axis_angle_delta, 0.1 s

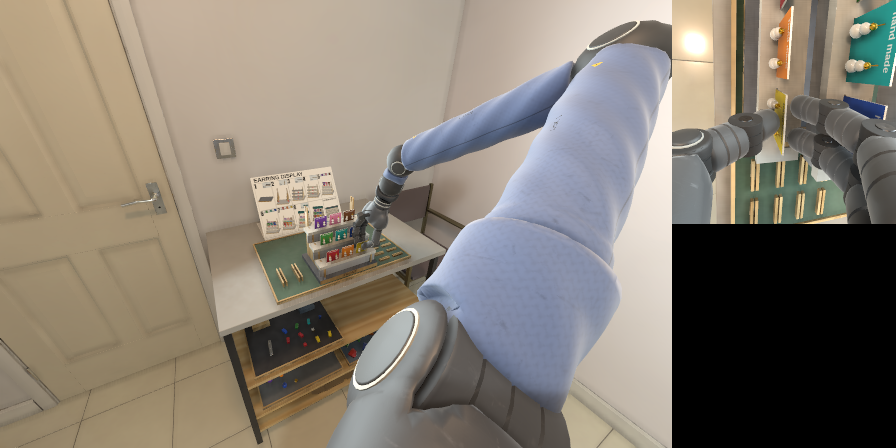R 390 -862 126, 33 -2 -94, 79 -55 29, 7, tips 0 -15 176, 15 15 178, -15 14 178. Base. Head -62 28. Camera 94 -90 654, 41 -77 -48, -88 -47 0

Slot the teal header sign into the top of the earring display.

position: 0.0 0.0 0.0; gripper: 0.9; thumb: 0.0 -0.2 0.0; index: 0.0 0.0 0.0; middle: 0.0 0.0 0.0
base: 0.0 0.0 0.0
head: 0.1 0.0
